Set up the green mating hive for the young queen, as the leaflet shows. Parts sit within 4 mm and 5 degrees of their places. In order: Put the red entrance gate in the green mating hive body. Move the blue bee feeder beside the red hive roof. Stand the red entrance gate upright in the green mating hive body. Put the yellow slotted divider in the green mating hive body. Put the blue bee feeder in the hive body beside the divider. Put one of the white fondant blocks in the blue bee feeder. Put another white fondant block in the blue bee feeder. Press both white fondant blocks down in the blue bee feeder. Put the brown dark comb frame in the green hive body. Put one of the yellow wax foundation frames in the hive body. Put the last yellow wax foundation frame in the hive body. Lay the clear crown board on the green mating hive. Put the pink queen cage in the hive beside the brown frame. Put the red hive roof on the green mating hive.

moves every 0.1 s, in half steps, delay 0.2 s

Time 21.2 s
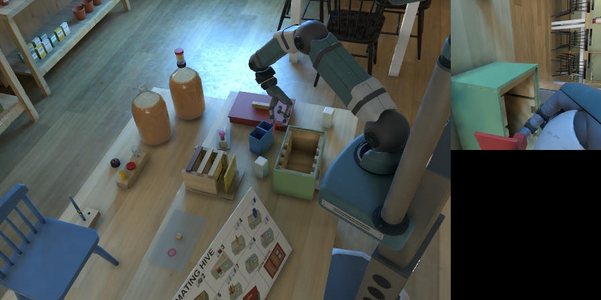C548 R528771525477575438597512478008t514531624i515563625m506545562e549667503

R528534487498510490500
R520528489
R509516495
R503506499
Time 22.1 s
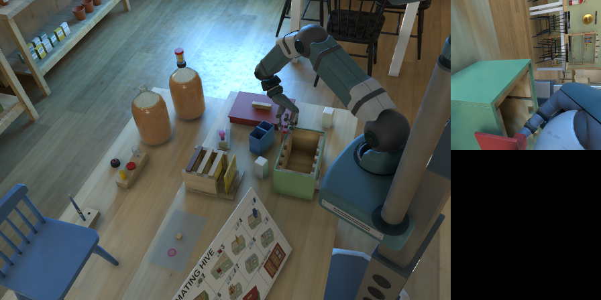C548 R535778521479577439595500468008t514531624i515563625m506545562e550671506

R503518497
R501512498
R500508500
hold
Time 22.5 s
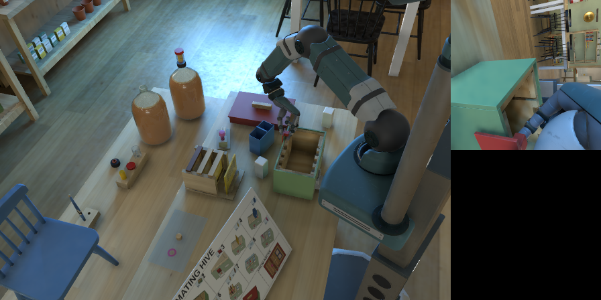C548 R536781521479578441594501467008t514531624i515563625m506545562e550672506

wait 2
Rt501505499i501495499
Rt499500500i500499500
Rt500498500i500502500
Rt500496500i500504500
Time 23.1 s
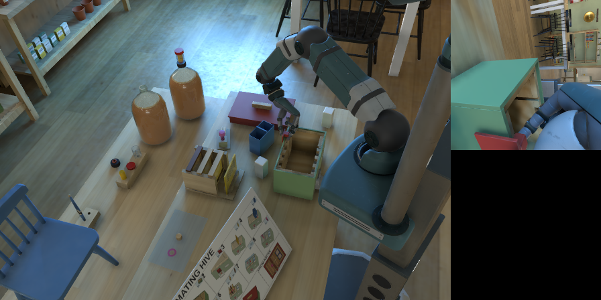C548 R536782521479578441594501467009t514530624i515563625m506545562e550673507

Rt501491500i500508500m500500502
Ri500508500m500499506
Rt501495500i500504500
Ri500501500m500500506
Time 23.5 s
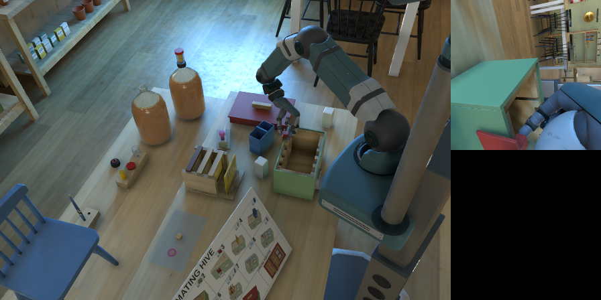C548 R536782521479578441594501467018t514524625i515569625m506545563e550673507

R500494500m500500506
R500484500
R500470500t500501500m500500502
R500456500m500500502
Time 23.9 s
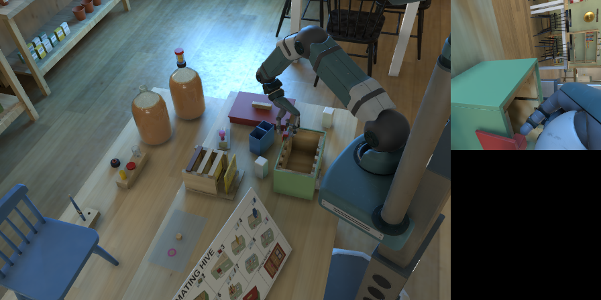C548 R536781521479578441594501467022t515521624i515572625m506544571e550673506

R505446509505502504500
R516446523511502514500
R526456538517502521500
R535476549521502525500
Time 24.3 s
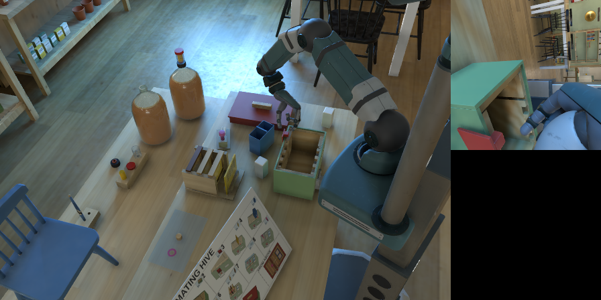C548 R536772522477579443594504467021t515522624i515572625m507544574e551666505

R539492553525502527500
R541498554530502527500
R542496552531500523500
R544496549532500521500
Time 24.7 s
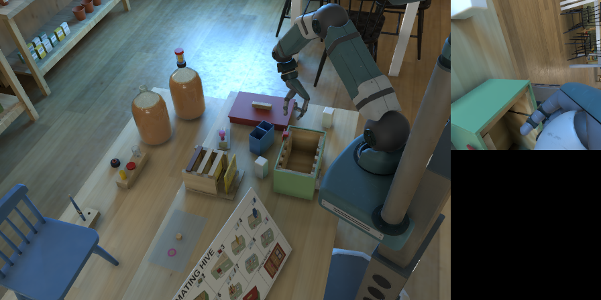C548 R543768533461581456591526468021t515522624i515572625m507544574e561655503

R547498550533498519500
R550498549534498518500
R552498550536498517500
R554498546538498513500
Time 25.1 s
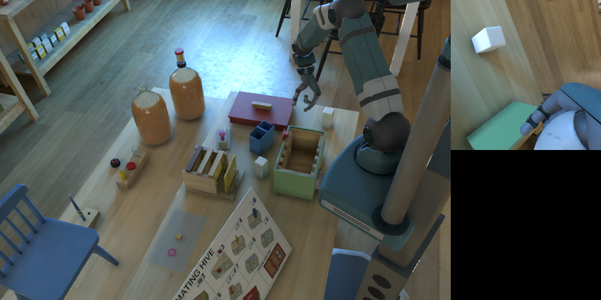C548 R553767544448582474585547477021t515522624i515572625m507544574e571647502

R556498546537498510500
R559498545538496509500
R563498544539496507500
R566498543538496504500
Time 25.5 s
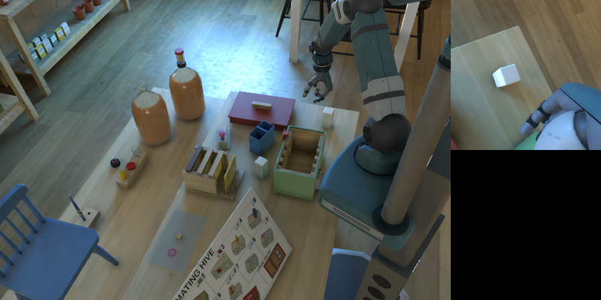C548 R564767555441581494581558492021t515522624i515572625m507544574e580642499

R569498541539498500500
R571498537538498498500
R575498534539496496500
R577500533538496493500
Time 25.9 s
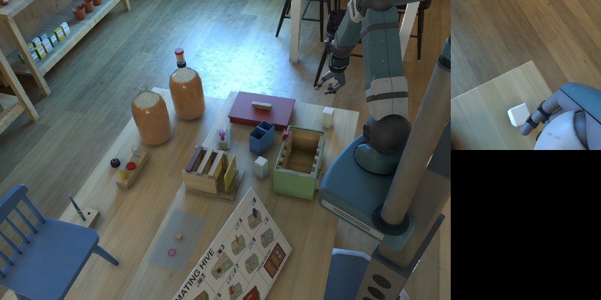C548 R578766565439578514579560511021t515522624i515572625m507544574e588639497

R580500532537498491500
R582500529536500488500
R583500525537500486500
R584500523536500484500
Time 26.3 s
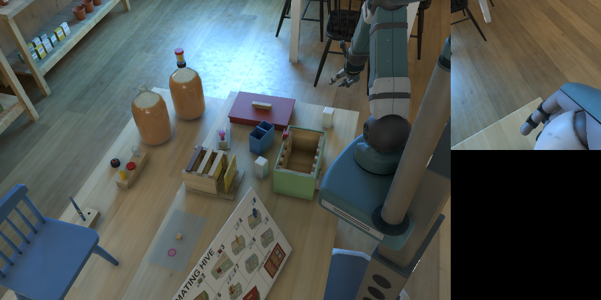C548 R593766572443575533582550527021t515522624i515572625m507544574e595638497

R585498521535500481500
R587500518533502480500
R586500515534502478500
R585500512532502477500
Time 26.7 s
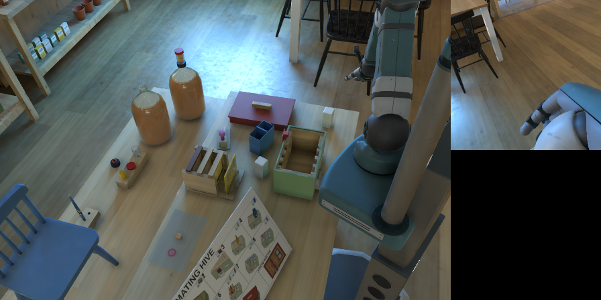C548 R610765578451571551586532539021t515522624i515572625m507544574e603642499

R586500509531504477500
R587500507530506474500
R569500503523504480500
R537500501512502488500
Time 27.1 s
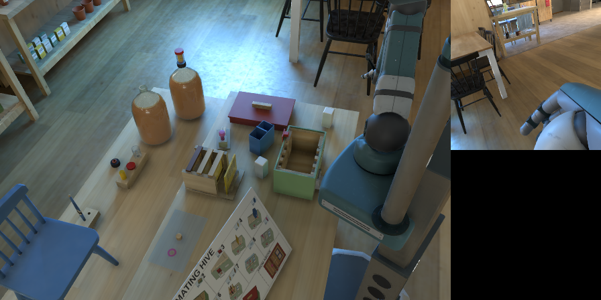C548 R628765581463564567591509541021t515522624i515572625m507544574e611648502

hold
hold
hold
B497500503
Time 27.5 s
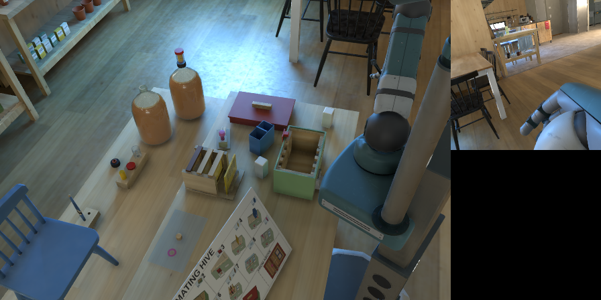C548 R635765582469562572591498540021t515522624i515572625m507544574e616652504

B490500511
B479500522
B467499534
R502498496 B455498545
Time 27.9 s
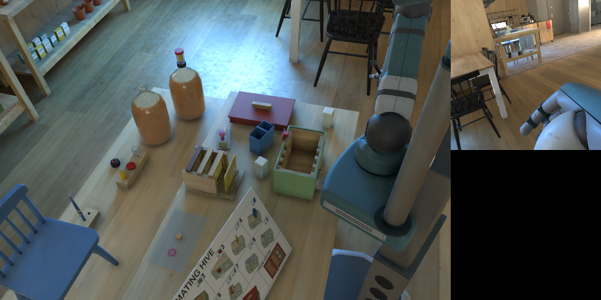C548 R633765581468562572591498542021t515522624i515572625m507544574e616652503

R499498497 B447497554
B440497561
B435496566
B431496570
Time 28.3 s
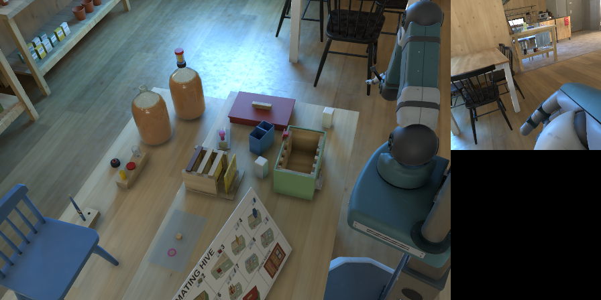C548 R627765572458562567584498554021t515522624i515572625m507544574e620652494

R500500500 B430495572
B431496571
B435496567
B439496561
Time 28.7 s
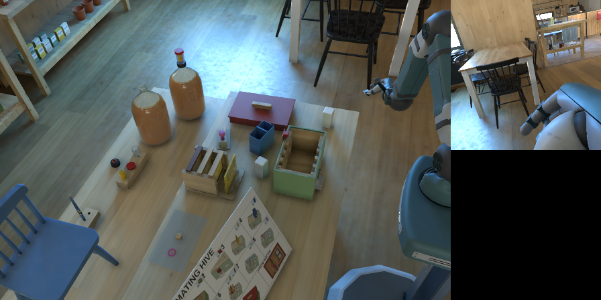C548 R620765557445561557571499570021t515522624i515572625m507544574e629652479

B446497556
B455498545
R499502502 B465498535
B477499524
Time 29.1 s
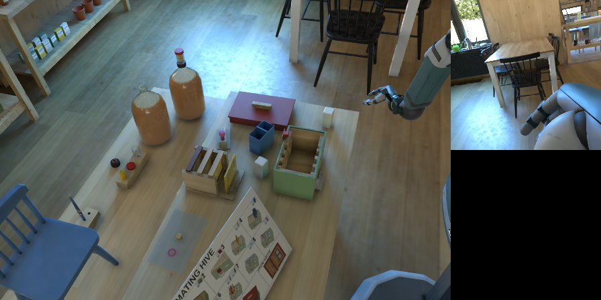C548 R617765544436561547558499581021t515522624i515572625m507544574e639652468

B489499511
R499500502 B502499507
B517500516
B533500530
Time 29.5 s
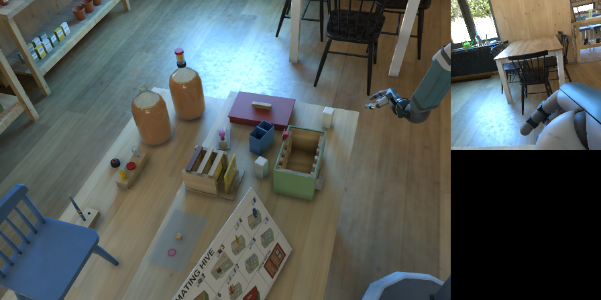C548 R617765540434561543553499585021t515522624i515572625m507544574e645652465

R494500499 B547501544
R494500499 B556502552
B561503556
B560503553
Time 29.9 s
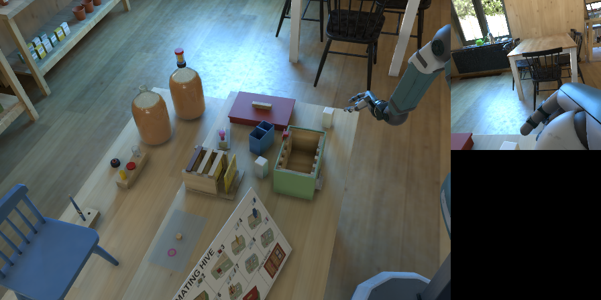C548 R591765536431561537546499589021t515522624i515572625m507544574e629652464

B555503548
B544502540
B531501528
B515501514
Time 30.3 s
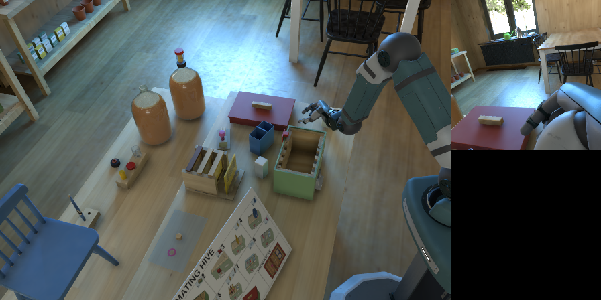C548 R547765524426562527533498594021t515522624i515572625m507544574e595652457

R506500501
hold
R502500501
hold
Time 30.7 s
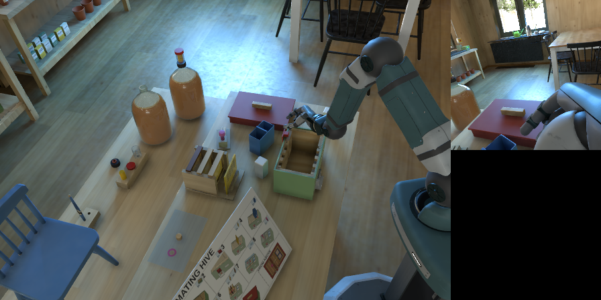C548 R537765520425562524530498595021t515522624i515572625m507544574e583652454

hold
hold
R500526500 B500500500
R498552499498500499500
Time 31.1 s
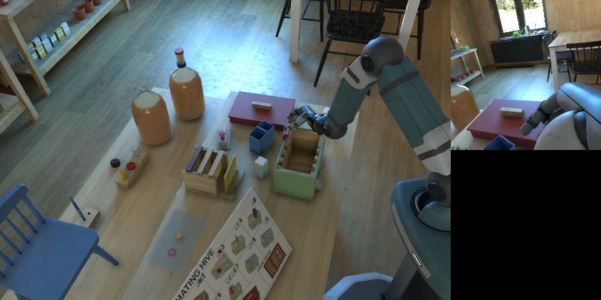C548 R537765520425562525530498595021t515522624i515572625m507544574e584652454

R497564501
R499556502497500501500
R501542498
R501528498
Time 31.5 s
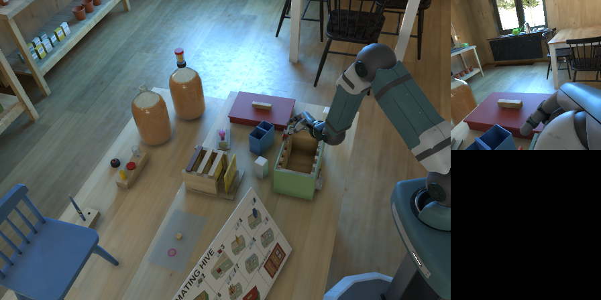C548 R537775520425562524530499595021t515522624i515572625m507544574e582659458

R502520501
R502514501500500500500
R502508501
R500502500
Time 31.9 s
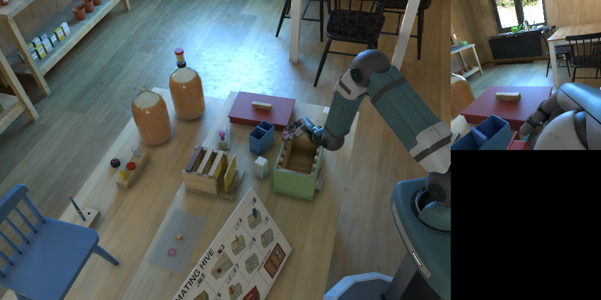C548 R537781520425562524530500595021t515522624i515572625m507544574e580665460

hold
hold
hold
Rt500505500i500496500
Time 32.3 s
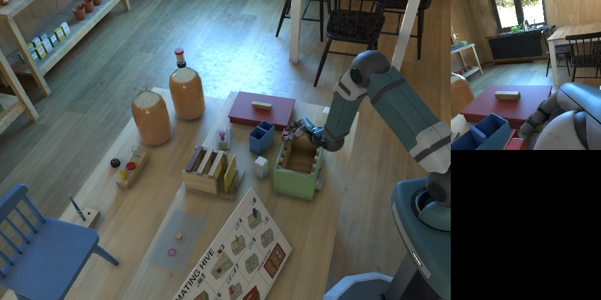C548 R537781520425562524530500595021t516522624i515572625m507544574e580666461

hold
Ri500496500
Rt499505500i500496500
Ri500496500
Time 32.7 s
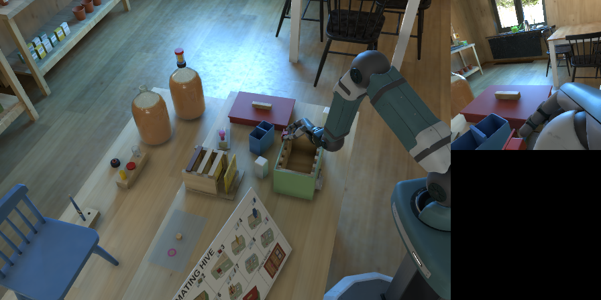C548 R537781520425562524530500595015t516526624i515569625m507544574e580666461

Rt499504500i500496500
Rt499505500i500496500
Rt499505500i500496500
Rt499505500i500496500
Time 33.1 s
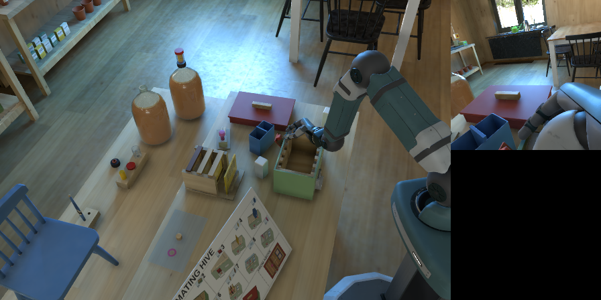C548 R537781520425562524530500595009t516530625i515565625m507544574e580666461

Rt499505499i500496500
Rt499506499i500496500
Rt499505500i500495500
Ri500495500
